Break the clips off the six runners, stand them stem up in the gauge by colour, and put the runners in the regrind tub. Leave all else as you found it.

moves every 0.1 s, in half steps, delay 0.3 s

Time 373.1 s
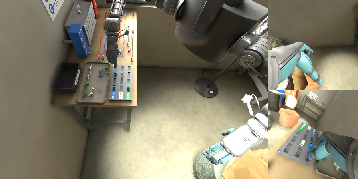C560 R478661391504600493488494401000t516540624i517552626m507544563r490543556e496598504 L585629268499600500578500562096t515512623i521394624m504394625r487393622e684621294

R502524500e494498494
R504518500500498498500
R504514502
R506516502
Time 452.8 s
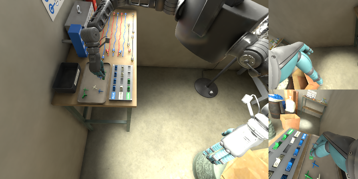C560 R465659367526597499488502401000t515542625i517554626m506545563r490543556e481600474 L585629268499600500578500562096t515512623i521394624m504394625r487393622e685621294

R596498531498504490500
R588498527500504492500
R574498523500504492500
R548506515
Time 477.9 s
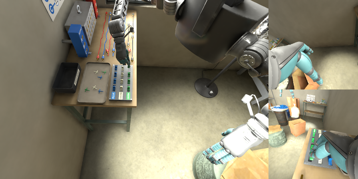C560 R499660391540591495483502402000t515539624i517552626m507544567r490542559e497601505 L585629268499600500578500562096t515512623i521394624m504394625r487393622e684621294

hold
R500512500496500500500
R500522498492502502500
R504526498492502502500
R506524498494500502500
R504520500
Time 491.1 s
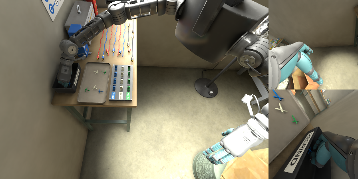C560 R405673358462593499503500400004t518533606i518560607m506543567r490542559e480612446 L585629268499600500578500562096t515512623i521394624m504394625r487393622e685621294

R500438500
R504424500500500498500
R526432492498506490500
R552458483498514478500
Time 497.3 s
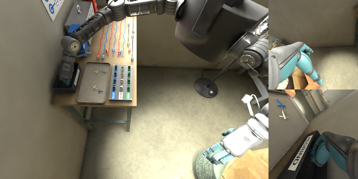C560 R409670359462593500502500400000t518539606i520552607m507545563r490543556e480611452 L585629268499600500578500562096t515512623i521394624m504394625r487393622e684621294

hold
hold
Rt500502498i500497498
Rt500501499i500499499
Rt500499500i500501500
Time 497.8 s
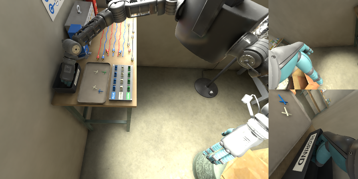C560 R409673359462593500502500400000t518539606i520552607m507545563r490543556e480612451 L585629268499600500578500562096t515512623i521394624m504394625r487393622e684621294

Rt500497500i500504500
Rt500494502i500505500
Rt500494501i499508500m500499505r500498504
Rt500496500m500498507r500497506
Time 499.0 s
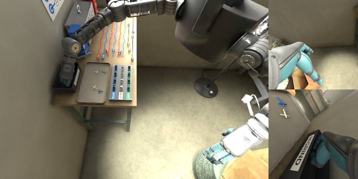C560 R409668359462593500502500400005t518532606i518562607m507544573r490540565e479609452 L585629268499600500578500562096t515512623i521394624m504394625r487393622e684621294

R557478549496518476500
R565498553496522474500
R565514553496522474500
R561522549496522474500
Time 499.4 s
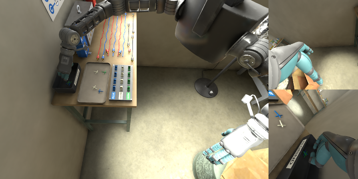C560 R414656364469595501495499400005t518532606i518562607m507543574r490540566e479604463 L585629268499600500578500562096t515512623i521394624m504394625r487393622e684621294

R555530547496520476500
R551536543496518478500
R548542539496516480500
R544540535496514482500
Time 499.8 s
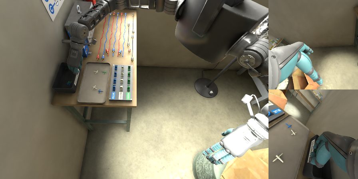C560 R426659373484599501481498402005t518532606i518562607m507543574r490540566e481604474 L585629268499600500578500562096t515512623i521394624m504394625r487393622e684621294

R534532526498512486500
R524520518498508490500
R512510508500504494500
R504504504
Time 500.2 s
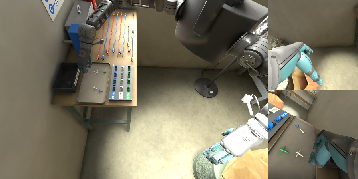C560 R437666381498600500469499405005t518532606i518562607m507543574r490540566e485605483 L585629268499600500578500562096t515512623i521394624m504394625r487393622e684621294

hold
hold
hold
R510508498
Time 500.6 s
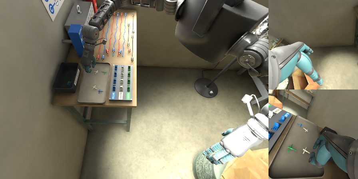C560 R440669384503600499465500406005t518532606i518562607m507543574r490540566e486606486 L585629268499600500578500562096t515512623i521394624m504394625r487393622e685621294

R518516496e500494502
R520524498500498498500e500500500
R512524498e500506498
R508526500e500506498
R502520498
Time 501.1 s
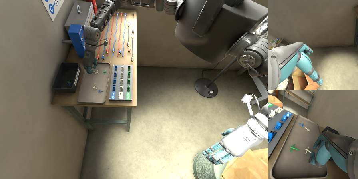C560 R443671383503600499466500406005t518532606i518562607m507543574r490540566e486605486 L585629268499600500578500562096t515512623i521394624m504394625r487393622e684621294

R500510500
hold
Ri499501501
hold
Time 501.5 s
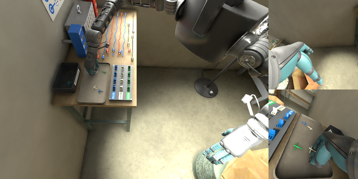C560 R444675383503600499466500406005t518532606i518561607m507543574r490540566e486606486 L585629268499600500578500562096t515512623i521394624m504394625r487393622e685621294

Rt500504501i500496501
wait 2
R502504502t500502500i501496500
Ri500496500
Rt499502500i500496500
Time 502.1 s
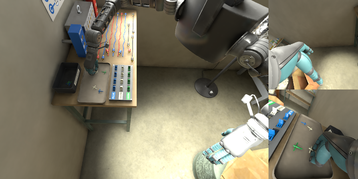C560 R444675383503600499466500406000t518536606i518558607m507543574r490540566e486606486 L585629268499600500578500562096t515512623i521394624m504394625r487393622e685621294

Rt499502500i500496500
R502502502t499503500
Rt500503500
Rt500500499i500499499
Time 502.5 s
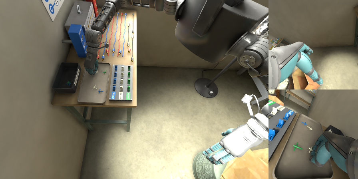C560 R444675383503600499466500406000t518538606i519554607m507543574r490540566e486606486 L585629268499600500578500562096t515512623i521394624m504394625r487393622e685621294

R500504502t501502498i501497498m500500497r500500498
Rt501503497i501496497r500500497
Rt501504498i501496498m500500497
Rm500500497r500500497
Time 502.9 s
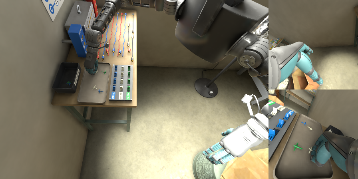C560 R444675383503600499466500406000t517539606i519553607m507543574r490540566e486606486 L585629268499600500578500562096t515512623i521394624m504394625r487393622e685621294

Rm500500497r500500497
Rm500500497
Rm500500497r500501497
R502502500
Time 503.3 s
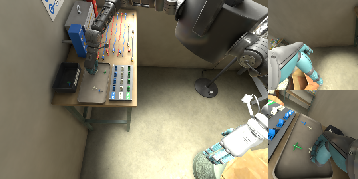C560 R444675383503600499466500406000t518539606i520553607m507544570r490541562e486606486 L585629268499600500578500562096t515512623i521394624m504394625r487393622e685621294

R502494500m500500497r500501497
R502486500
R500480500
R498478498m500501498r500501499
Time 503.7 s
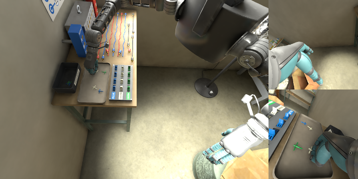C560 R444675383503600499466501406000t518539606i520553607m507544566r490541558e486606486 L585629268499600500578500562096t515512623i521394624m504394625r487393622e685621294

R486474490500498504500
R474470482500494510500
R458462469502488516500
R448454461504484518500
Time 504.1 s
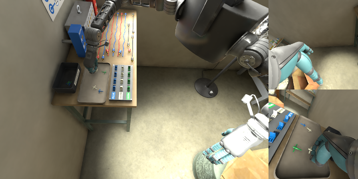C560 R444672383503600499466501406000t518539606i520552607m507544564r490542556e486605486 L585629268499600500578500562096t515512623i521394624m504394625r487393622e685621294

R439450453504482520500
R433452451504482522500
R427464447504480526500
R421474443504478528500e483494420
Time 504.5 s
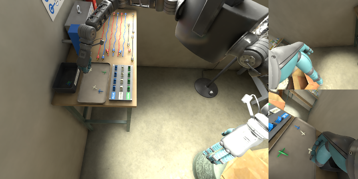C560 R433662375491600501477499403000t518539606i520552607m507545563r490543556e483604477 L585629268499600500578500562096t515512623i521394624m504394625r487393622e685621294

R415486441506476528500
R415496441506476528500
R435524453504482522500
R460552472502490516500
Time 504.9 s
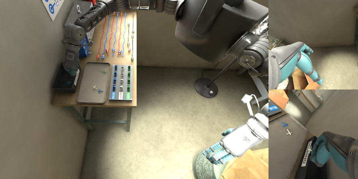C560 R418657366475597501490499401000t518539606i520552607m507545563r490543556e480604466 L585629268500600500578500562096t515512623i521394624m504394625r487393622e685621294

R482568490
R494568498500498504500
R498554500
R498538498
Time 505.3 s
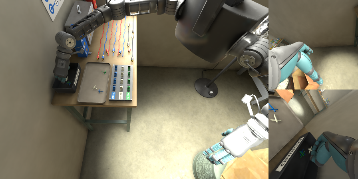C560 R406662357463593500501501400000t518539606i520552607m507545563r490543556e479607449 L585629268500600500578500562096t515512623i521394624m504394625r487393622e684621294

R500520500
hold
hold
hold
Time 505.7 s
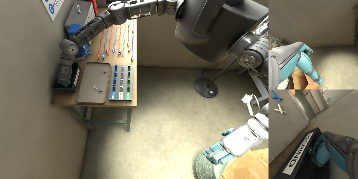C560 R405672357462592500502501400000t518539605i520552607m507545563r490543556e480613446 L585629268499600500578500562096t515512623i521394624m504394625r487393622e685621294

hold
hold
hold
Rt500502499
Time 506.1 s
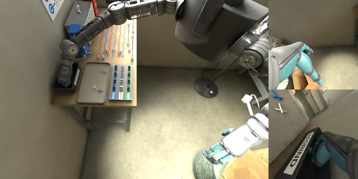C560 R406672357462592500502501400000t518539605i520552607m507545563r490543556e480613446 L585629268499600500578500562096t515512623i521394624m504394625r487393622e685621294

Rt500501500i500499500
Rt500499500i500501500
Rt500496500i500504500
Rt500494500i499507500m500500501
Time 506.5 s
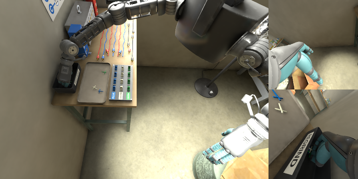C560 R406672357462592500502501400000t518539605i520552607m507545563r490543556e480613446 L585629268499600500578500562096t515512623i521394624m504394625r487393622e685621294

Rt500494501i499508500m500499505r500498505
Rt500497501m500498507r500498506
Rm500499507r500498507
R500496500i499501501m500500506r500499505
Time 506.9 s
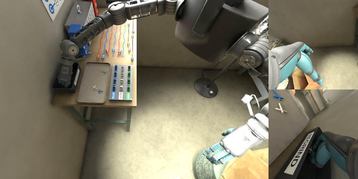C560 R406673357462592500502501400001t518534606i519558607m507545564r490543556e480613446 L585629268499600500578500562096t515512623i521394624m504394625r487393622e685621294

R500478500t500499500e496486504
R500456500r500500502e496474512
R500432500m499500501e494466514
R508424500500504498500e494464518
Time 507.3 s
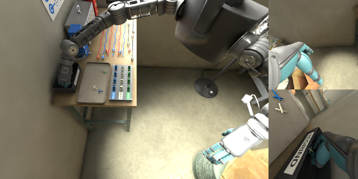C560 R406671357462592500502501400005t518532606i518562608m507543573r490540565e480612447 L585629268499600500578500562096t515512623i521394624m504394625r487393622e685621294

R534440498498512490500
R560466497496522480500
R574490495494528476500
R576500493492528474500
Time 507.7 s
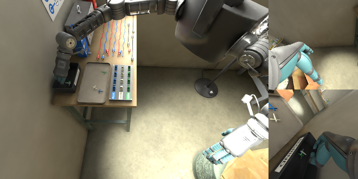C560 R408658357464593500498500400006t518532606i518562608m506543574r490540566e479605451 L585629268499600500578500562096t515512623i521394624m504394625r487393622e684621294

R574514495494528474500
R572522495494526476500
R566532495494524478500
R560536495494524480500
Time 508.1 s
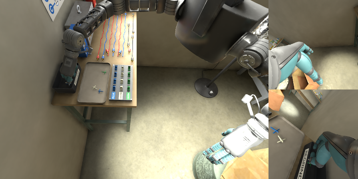C560 R422657356478598501481497402006t518532606i518562608m506543574r490540566e479604456 L585629268499600500578500562096t515512623i521394624m504394625r487393622e684621294

R558540495496522480500e502506510
R552538497496520482500
R540530498496514486500
R528520498498510490500
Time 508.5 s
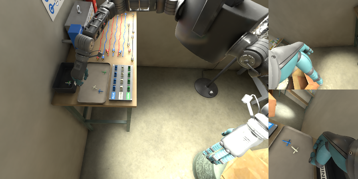C560 R436663355493600500463498407006t518532606i518562608m506543574r490540566e479605461 L585629268499600500578500562096t515512623i521394624m504394625r487393622e684621294

R514510498
R506506498500502498500
hold
hold
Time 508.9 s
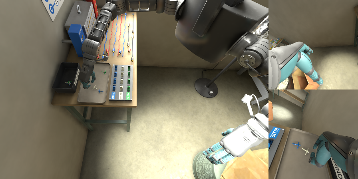C560 R444669355502600499454500411006t518532606i518562608m506543574r490540566e480606462 L585629268499600500578500562096t515512623i521394624m504394625r487393622e684621294

hold
R510504494
R522512490500502500500
R528522488
R524526490500502500500
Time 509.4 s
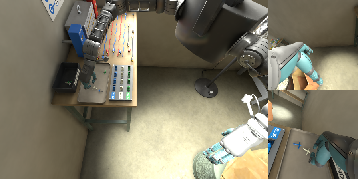C560 R444669355502600499454500411006t518532606i518562608m506543574r490540566e480607462 L585629268499600500578500562096t515512623i521394624m504394625r487393622e684621294

R514524494
R504520498
R500514500
hold
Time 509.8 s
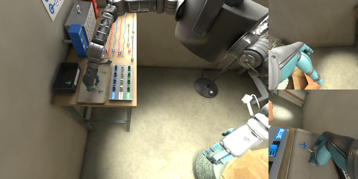C560 R449673352502600499453500412006t518532606i518562608m506543574r490540566e480608461 L585629268499600500578500562096t515512623i521394624m504394625r487393622e684621294

hold
Rt500505500i501495500
hold
R500504502
Ri500496500
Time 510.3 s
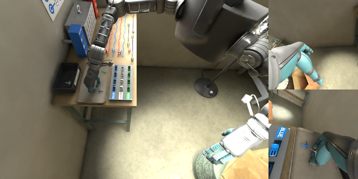C560 R449675352502600499453500412005t518532606i518561608m506543574r490540566e480609461 L585629268499600500578500562096t515512623i521394624m504394625r487393622e684621294

Ri500496500
R500502500t500501500
Rt500497500i500496500
Rt500500499i500499500
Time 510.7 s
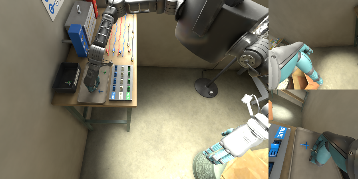C560 R449675352502600499453500412000t518537606i519556607m506543574r490540566e480609461 L585629268499600500578500562096t515512623i521394624m504394625r487393622e684621294

R502502502t500503498i500497498m500501498r500501498
Rt501505498i501497498m501500497r500500497
Rt500504499m500500497r500500497
R500502500m500500497r500500497
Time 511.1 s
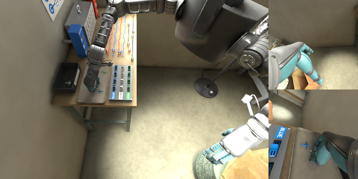C560 R449675352502600499453500412000t518536606i519553607m506543573r490540566e480609461 L585629268499600500578500562096t515512623i521394624m504394625r487393622e684621294

Rm500500497r500500497
Ri500497499m500500497
Rm500500497r500501497
hold
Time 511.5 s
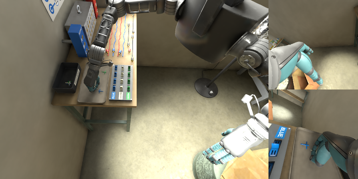C560 R449675352502600499453500412000t518538605i520552607m506543570r490540562e480609461 L585629268499600500578500562096t515512623i521394624m504394625r487393622e684621294

R500494500m500500497r500501497
R500488500
R500480500
R496478502t501504498i501496498m500501498r500501499
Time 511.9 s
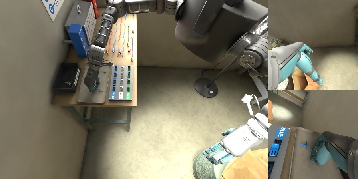C560 R449675352502600499453500412000t518538605i519552607m506543566r490541559e480609461 L585629268499600500578500562096t515512623i521394624m504394625r487393622e684621294

R484472502502496504500
R470468504502488508500
R454458505504482514500
R440452507504478518500
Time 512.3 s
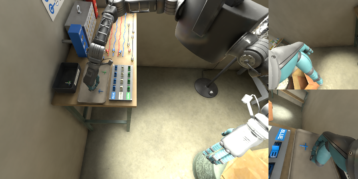C560 R449672352502600499453500412000t518538605i519552607m506544564r490542557e480608461 L585629268499600500578500562096t515512623i521394624m504394625r487393622e684621294

R432448509506474520500
R428454509506474522500
R424466509506472522500
R422478511506470524500
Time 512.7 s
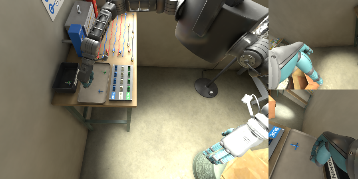C560 R440664353493600501463498407000t518538605i520552607m506544563r490543556e479606461 L585629268499600500578500562096t515512623i521394624m504394625r487393622e684621294

R418488513506470526500
R420498511506472526500e500502474
R432522509504476520500e500510470
R450542507504482516500
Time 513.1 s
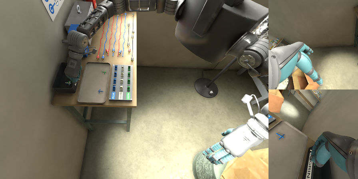C560 R424657356478598502483498401000t518538605i520552607m506544563r490543556e479604457 L585629268499600500578500562096t515512623i521394624m504394625r487393622e684621294

R474560506502490510500
R492564502
R500556500
R500540500
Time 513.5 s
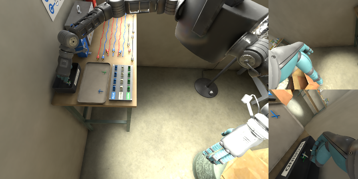C560 R410660358464593500500500400000t518538605i520552607m506544563r490543556e479606452 L585629268499600500578500562096t515512623i521394624m504394625r487393622e684621294

R500520498
hold
hold
hold
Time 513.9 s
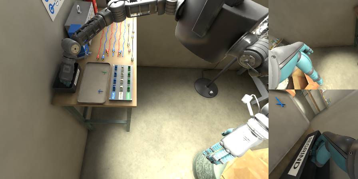C560 R409672358462593500502500400000t518538605i520552607m506544563r490543556e480612450 L585629268499600500578500562096t515512623i521394624m504394625r487393622e684621294

Rt500502499i500497498
Rt500501500i500499500
Rt500498500i500502500
Rt500496500i500504500
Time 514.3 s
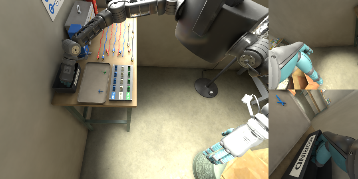C560 R409672358462593500502501400000t518538605i520552607m506544563r490543556e480612450 L585629268499600500578500562096t515512623i521394624m504394625r487393622e684621294

Rt500493501i499509500m500500501r500500501
Rt500496500m500499506r500499505
Rt500498500m500500507
Ri499502500m500500506r500499505
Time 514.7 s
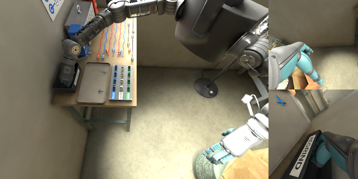C560 R409672358462593500502501400000t518537605i519554607m506544563r490543556e480612450 L585629268499600500578500562096t515512623i521394624m504394625r487393622e684621294

R500494500m500500506r500499505
R500478500t500499501m500500502
R500458500m500500502r500499503
R502438500m500500502
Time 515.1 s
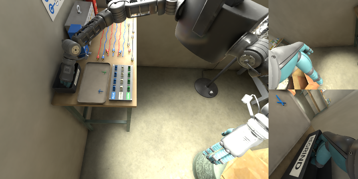C560 R409672358462593500502501400005t518533606i518561608m506544570r490541562e480612450 L585629268499600500578500562096t515512623i521394624m504394625r487393622e684621294

R512428496500500496500e496464512
R540442488500502488500e496464514
R570466481500504480500
R590492477500506474500
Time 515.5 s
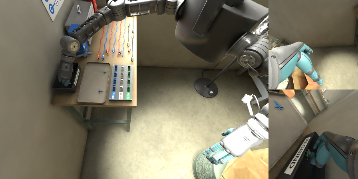C560 R409664358462593500502501400006t518532606i518562608m506543573r490540566e479609451 L585629268499600500578500562096t515512623i521394624m504394625r487393622e684621294

R594504479500506472500
R590516479500506472500
R582524479498504476500
R574532481498504478500
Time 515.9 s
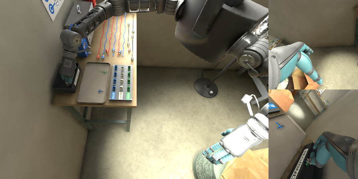C560 R424657354476597501499500400006t518532607i518562608m506543574r490540566e479604455 L585629268499600500578500562096t515512623i521394624m504394625r487393622e684621294

R568538485498504480500
R562538485500504482500
R554536487500504484500e502510498
R540526488500502488500e500504494
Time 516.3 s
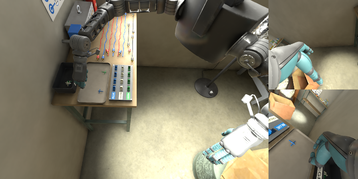C560 R439661350490600501495500400006t518532607i518562608m506543574r490540566e479606456 L585629268499600500578500562096t515512623i521394624m504394625r487393622e684621294

R526516492500502492500
R514508496500500496500
R506504500
hold
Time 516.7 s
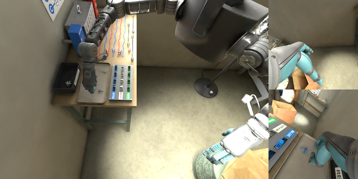C560 R451668347502600501493501400006t518532607i518562608m506543574r490540566e479608455 L585629268499600500578500562096t515512623i521394624m504394625r487393622e684621294

R500500500
hold
hold
hold
